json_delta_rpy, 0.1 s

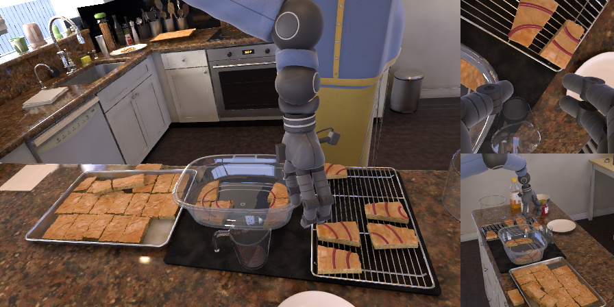R 785 139 147, 18 9 -98, 69 70 19, 58, tips 0 -41 176, 15 40 178, -15 40 178. Base. Camera 1229 298 615, -67 -49 -55, -50 85 -15

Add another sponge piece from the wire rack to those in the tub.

{"arm": {"position": {"x": 5.8, "y": 20.9, "z": -9.0}, "rotation": {"roll": -1.2, "pitch": 2.8, "yaw": -4.3}}}
